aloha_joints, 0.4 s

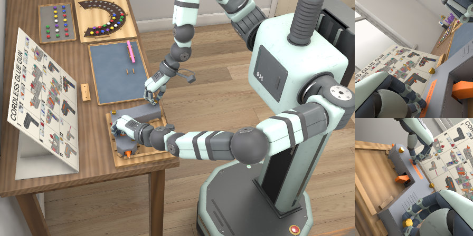R joints 146 21 11 141 19 30 -8, 411 -211 65, -1 0 -100, 100 3 -1, 2, tips 8 32 103, 21 47 105, 3 45 103, -8 35 48. L joints 96 11 53 81 -11 5 -77, 568 -130 62, 25 -45 -86, -40 76 -51, 0, tips 10 -41 102, 18 -39 104, 3 -43 106, -11 -42 102. Torso joints 665. Base. Camera 834 740 1096, -32 -60 -73, -90 43 4
[1.676, 0.191, 0.925, 1.420, -0.195, 0.090, -1.338, 0.00, 0.010, -0.041, 0.102, 0.018, -0.039, 0.104, 0.003, -0.043, 0.106, -0.011, -0.042, 0.102, 2.556, 0.373, 0.184, 2.457, 0.324, 0.517, -0.146, 0.02, 0.008, 0.032, 0.103, 0.021, 0.047, 0.105, 0.003, 0.045, 0.103, -0.008, 0.035, 0.048, 0.665, 0.000, 0.000, 0.000]

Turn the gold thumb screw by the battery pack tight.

[1.660, 0.181, 0.919, 1.402, -0.187, 0.079, -1.336, 0.00, 0.013, -0.041, 0.102, 0.017, -0.035, 0.103, 0.003, -0.039, 0.104, -0.011, -0.042, 0.102, 2.556, 0.373, 0.184, 2.450, 0.323, 0.509, -0.148, 0.07, 0.007, 0.029, 0.102, 0.020, 0.047, 0.105, 0.004, 0.048, 0.104, -0.008, 0.035, 0.048, 0.665, 0.000, 0.000, 0.000]
